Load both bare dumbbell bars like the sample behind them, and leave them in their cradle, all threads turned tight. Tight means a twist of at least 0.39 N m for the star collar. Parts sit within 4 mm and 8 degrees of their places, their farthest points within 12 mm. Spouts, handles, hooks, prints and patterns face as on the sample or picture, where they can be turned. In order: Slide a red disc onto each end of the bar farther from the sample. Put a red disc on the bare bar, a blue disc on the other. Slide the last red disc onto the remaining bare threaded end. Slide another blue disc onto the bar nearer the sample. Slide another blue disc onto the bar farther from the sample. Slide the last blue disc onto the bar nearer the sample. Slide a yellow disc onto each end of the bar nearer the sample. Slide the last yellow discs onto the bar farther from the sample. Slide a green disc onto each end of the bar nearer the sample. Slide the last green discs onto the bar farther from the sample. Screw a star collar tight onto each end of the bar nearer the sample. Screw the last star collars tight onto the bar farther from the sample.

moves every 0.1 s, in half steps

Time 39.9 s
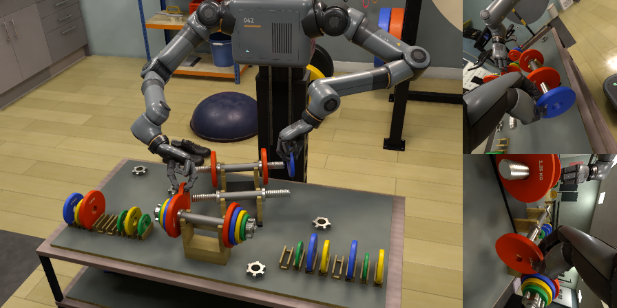C532 R449707538502564424600499502009t518535623i525561624m506560625r486543556e421662660 L536707576500600491600500501006t516464623i525441625m506441624r486458557e640650618

L502494505
hold
hold
hold
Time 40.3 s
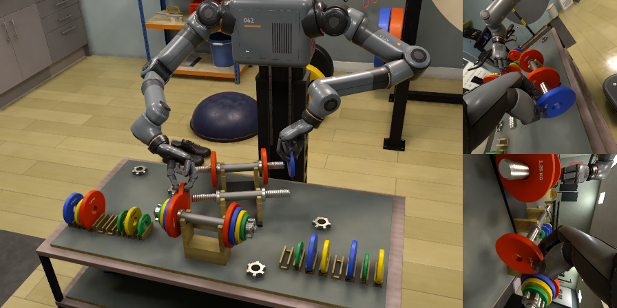C532 R449707538502564424600499502009t518535623i525561624m506560625r486543556e421662660 L536707576500600491600500501006t516464623i525441625m506441624r486458557e640650618

R507488509499492502500 L499498497
R514484514499484502500 L495500490501502503500
R517484511499488502500 L488500491
R521488506 L482498496501502503500
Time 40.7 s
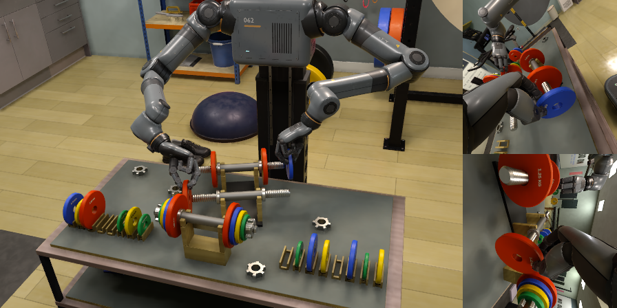C532 R452706539507565424600501509009t518535623i525561624m506560625r486543556e421662659 L534708574499600491600501500006t516464623i525441625m506441624r486458557e639651617

R524490505 L477496500
R526492505 L473494503
R525492507 L475494503
R523494507 L480494503
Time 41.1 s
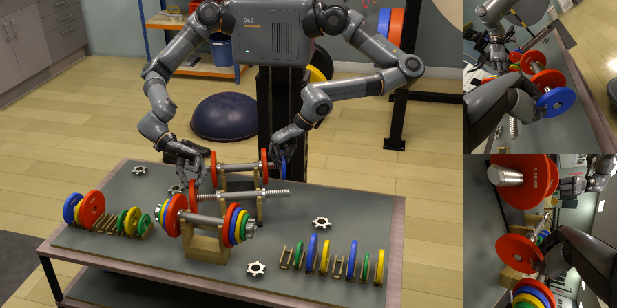C532 R457705540507565424600501509009t517535623i525561624m506560625r486543556e422662659 L529709574499600491600501500006t516464623i525441625m506441624r486458557e635655614

L490494503
R505494504
hold
hold
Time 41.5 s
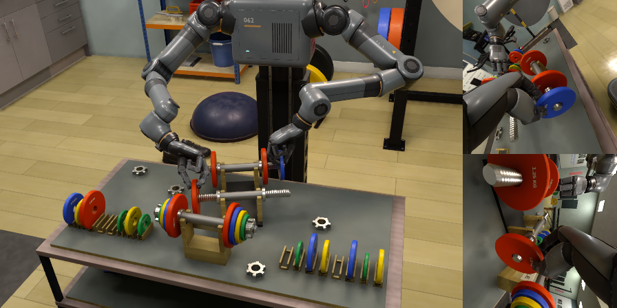C532 R458705540507565424600501509009t517535623i525561624m506560625r486543556e422663659 L528709574498600491600502500006t516464623i525441625m506441624r486458557e634656613

Rt500526489i499486495
R503492503
R506492502
R518492503
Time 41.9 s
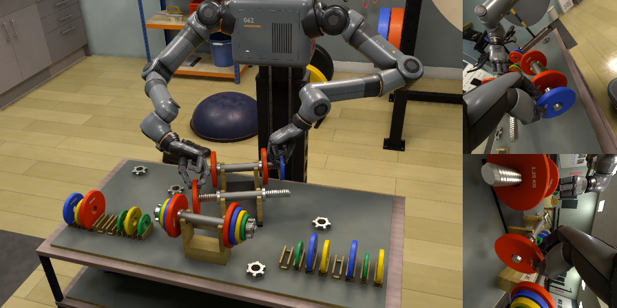C532 R459705539507565424600501509009t517535623i525561624m506560625r486543556e422663659 L528709574498600491600502500006t516464623i525441625m506441624r486458557e634656613

R533492502
R546492502i499487495m500486492
R552492505t501526489i499488495
R545492504t501525489
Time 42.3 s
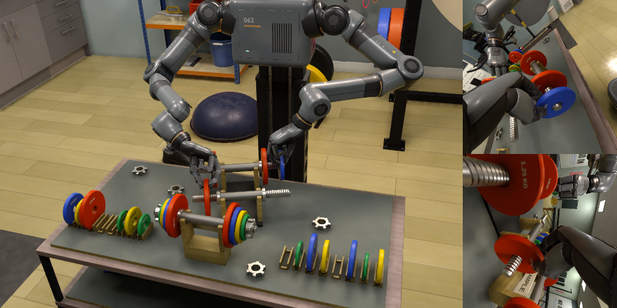C532 R469705539507565424600501509009t516535623i525561624m506560625r486543556e424664658 L528709574498600491600502500006t516464623i525441625m506441624r486458557e634656613

R532494506t501526489
R518494504t501527488i499486495m500485492
Rt501528487 L499494504
Rt501529487m500484492
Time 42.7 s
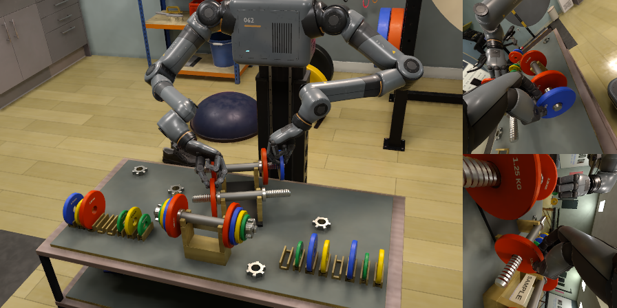C532 R472706539507565424600501509009t516535623i525561624m506560625r486543556e425665657 L528709574498600491600502500006t516464623i525441625m506441624r486458557e634656613

Ri499485494
Rt501528487 Lt507464481i498523490m500516492
R501500503t500515495i499492498m500492497 L501500503t503480492i499512495m500509496
Rt500501500i500500501m500499500 Lt499500500i500500499m500501500
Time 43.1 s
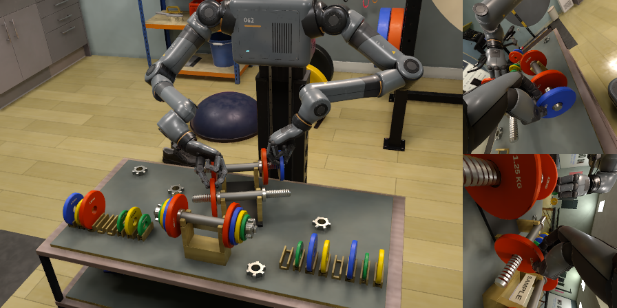C532 R472706539507564424600501509010t516535623i525561625m506561625r486543556e425665657 L528709573498600491600502500007t516464623i525441625m506441624r486458557e633656613

R501500503500498500500t500499500i500501500m500501500 Lt500501500i500499500m500499500
R501502503t500499499i500502499m500502499 Lt500501500i500498500m500499500
Rt500499499i500502499m500502499 Lt501501499i500498500m500498499
Rt500499500i500503500m500503500 Li500497500m500497500
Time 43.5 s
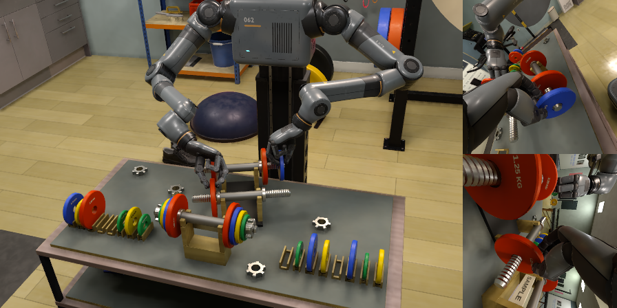C532 R472706539507564424599500510015t517532623i525563624m506563624r486543556e425665657 L528709574498600492600502500012t516467623i525438625m506439624r486458557e633656613

Rt500492500i501507500m500507500r500499504 Lt501506500i500495500m500493500r500501504
Rt500491500r500497506 Lm500495501r500501505
Rt500494500i500503500r500498507 Lt500504501i500498500m500498501r500501505
R497500501r500499506 L499500497r500501505
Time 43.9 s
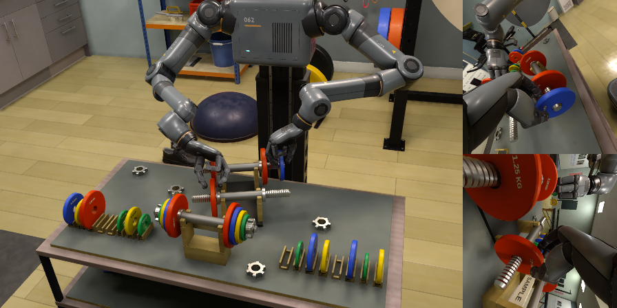C532 R472706540507564424599501510029t517524623i526569624m506569624r487540563e425665657 L528709574498600492600502500022t517473624i525434625m506434625r487459562e633656613

Rr500500504 Lr500501504
R499500502r500500503 Lr500501503
Ri500501500 Lr500500502
Rt500501500
R500498500 L500498500t500502500i500498500m500498500
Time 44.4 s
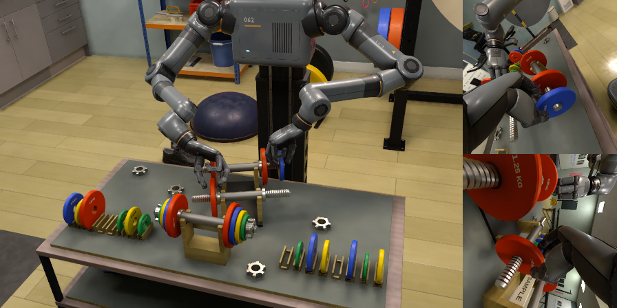C532 R472706540507564424599501510029t517524623i526570624m506569624r487540567e425665657 L528709574498600492600502500022t517473624i525434625m506434625r487460566e633656613

R500484500 L500486500
R500468500 L500472500i500498500m500498500
R496452500 L501454498
R486448503500502500500 L503446493497502501500
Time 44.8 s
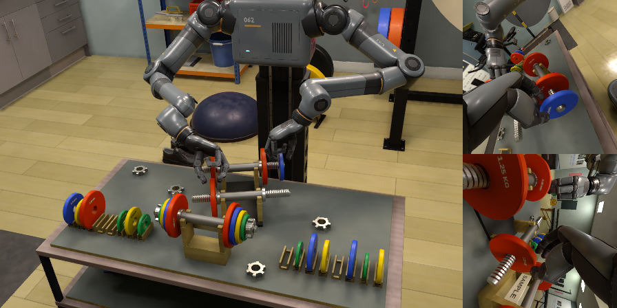C532 R471700540507564424599501510029t517524623i526570624m506569624r487540567e423663657 L528703573498600491600502500026t517475624i525432625m506432625r487460567e634654612

R456466505497506501500 L515464467491504501500
R421494506496510500500 L528490438482506502500
R403510508494512500500e480490537 L536504417477508504500
R397514508494514500500e480490535 L540510412475508503500
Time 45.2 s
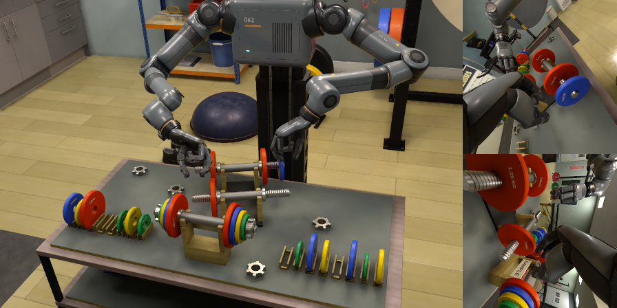C532 R456696541502562422600501503029t517524623i526570624m506569624r487540567e419661663 L533699561496598480600503495026t517475624i525432625m506432625r487460567e636649611

R393514507494514500500 L541512409473508503500
R395512507494514500500 L541514409473510503500
R395512507496514500500 L541514409475510503500
R395514507496514500500 L541514409474508505500
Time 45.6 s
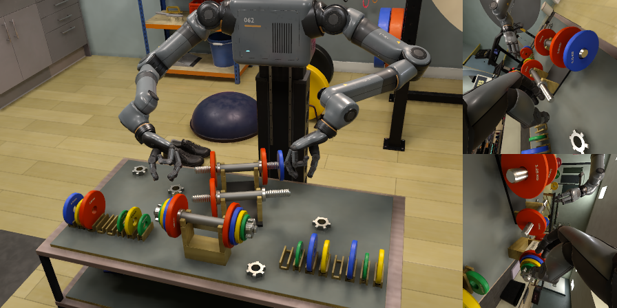C532 R433699543494559419600501493029t517524623i526570624m506569624r487540567e417660669 L542702540491592462599504488026t517475624i525432625m506432625r487460567e637647610

R395514507493514502500 L541512409473508505500
R395514507493514502500 L540512410473508503500
R395512507496514500500e499494497 L540512410473508503500
R395514507496514500500e497492490 L541514409473510503500
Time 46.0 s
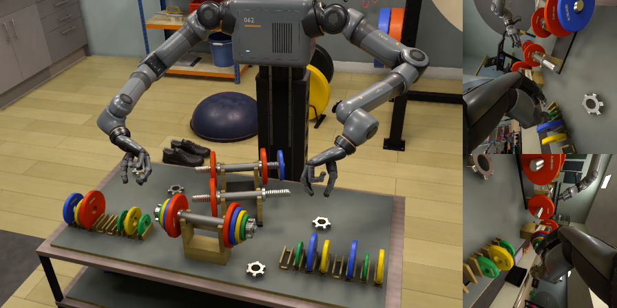C532 R409702545485555418598501482029t517524623i526570624m506569624r487540567e417660670 L551704520486582445598504481026t517475624i525432625m506432625r487460567e634648607

R395514507493514502500 L541514409473510503500
R395514505494514500500 L543514409475508503500
R400514505496514500500 L541514409473508503500
R408516501495514502500 L541514409473510503500
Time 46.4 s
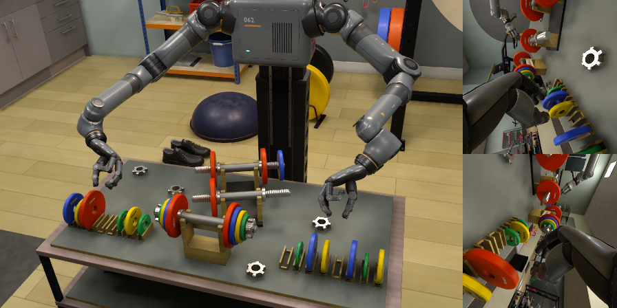C532 R386705546476551417596500472029t517524623i526570624m506569624r487540567e418659664 L560707499479570431596503474026t517475624i525432625m506432625r487460567e626654602

R436518495 L540518412473508503500
R465516491500504500500 L534520421475508503500
R486510492500502500500 L521520444
L508518469
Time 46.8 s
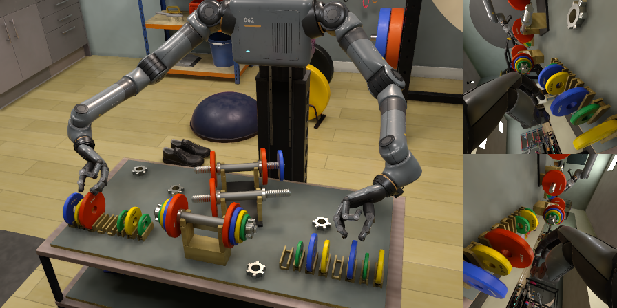C532 R376708545473550418595500469029t517524623i526570624m506569624r487540567e419657655 L566711482473558423595501467026t517475624i525432625m506432625r487460567e611656593

R499500502 L503510486
hold
hold
hold
